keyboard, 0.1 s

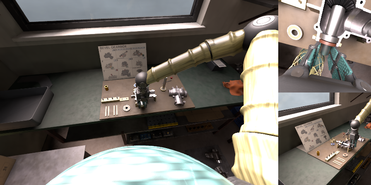R 21 653 464, 0 100 1, 99 0 14, 32. Base. Head -2 49. Camera 735, 0 75 66, 100 0 0

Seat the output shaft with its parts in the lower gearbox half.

> x1
